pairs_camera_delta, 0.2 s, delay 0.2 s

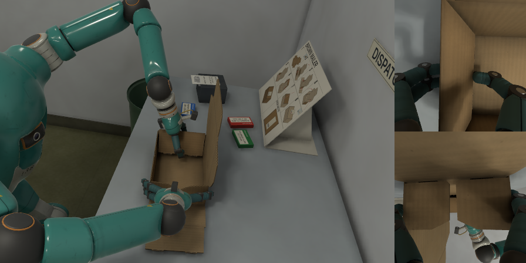R -59 159 964, 0 -9 100, -99 -12 -1, 126, tips 0 -96 131, 12 82 142, -12 89 138. L -45 59 1139, 27 78 56, -1 59 -81, 36, tips 0 27 128, 12 -26 129, -12 -27 129. Base. Camera 1537, 12 -81 -58

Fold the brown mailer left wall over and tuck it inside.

R: position x=+0 y=-1 z=+1 rotation rx=+0.0 ry=-0.2 rz=-0.1 thumb thumb_x=+0 thumb_y=+2 thumb_z=+1 index index_x=+0 index_y=-1 index_z=+0 middle middle_x=+0 middle_y=-1 middle_z=+0 | L: position x=+2 y=-1 z=+7 rotation rx=+2.1 ry=+7.5 rz=-10.2 grip=-21 thumb thumb_x=+0 thumb_y=-7 thumb_z=-1 index index_x=+0 index_y=+8 index_z=-1 middle middle_x=+0 middle_y=+6 middle_z=-1 | base forward=+0 left=+0 turn_left=+0.0
